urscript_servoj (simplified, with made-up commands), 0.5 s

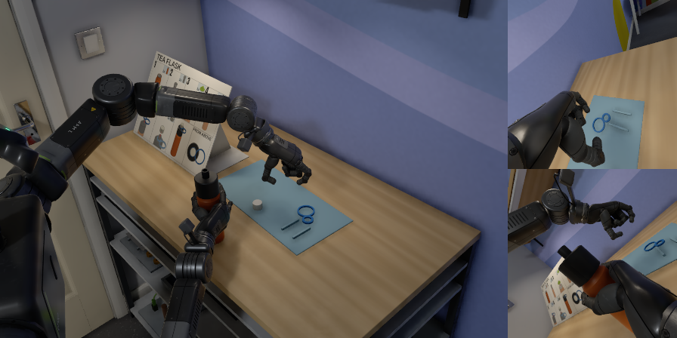R joints 36 -12 -60 79 -163 9 -90, 415 333 116, -17 99 2, 98 16 12, 25, tips 25 39 122, 20 100 125, 3 59 122, -15 65 123, -31 111 98. L joints 116 44 -122 74 112 -43 -3, 628 282 128, -2 0 -100, -90 43 1, 33, tips 16 -14 109, 15 -80 110, 6 -44 74, -10 -40 66, -22 -39 60. Torso joints 263. Base. Camera 277 -698 900, 22 79 -57, 95 -31 -6
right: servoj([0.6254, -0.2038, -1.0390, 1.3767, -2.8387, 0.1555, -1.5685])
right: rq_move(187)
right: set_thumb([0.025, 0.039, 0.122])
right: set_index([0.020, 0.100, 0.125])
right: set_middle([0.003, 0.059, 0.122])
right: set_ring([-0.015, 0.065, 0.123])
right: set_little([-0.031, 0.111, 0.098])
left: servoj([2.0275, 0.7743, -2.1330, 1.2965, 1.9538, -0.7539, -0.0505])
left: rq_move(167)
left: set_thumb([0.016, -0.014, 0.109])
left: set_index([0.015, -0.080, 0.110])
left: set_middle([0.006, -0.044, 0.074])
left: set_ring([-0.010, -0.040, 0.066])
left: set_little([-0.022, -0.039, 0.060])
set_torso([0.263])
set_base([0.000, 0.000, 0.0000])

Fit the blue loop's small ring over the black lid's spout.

right: servoj([0.6250, -0.2039, -1.0401, 1.3774, -2.8396, 0.1571, -1.5693])
right: rq_move(228)
right: set_thumb([0.023, 0.069, 0.109])
right: set_index([0.021, 0.097, 0.126])
right: set_middle([0.004, 0.050, 0.119])
right: set_ring([-0.013, 0.057, 0.121])
left: servoj([1.8295, 0.6002, -2.1620, 1.0388, 1.9254, -0.6111, 0.0632])
left: rq_move(168)
left: set_middle([0.006, -0.044, 0.075])
left: set_ring([-0.010, -0.040, 0.067])
left: set_little([-0.021, -0.039, 0.060])
set_base([0.000, 0.000, -0.0002])
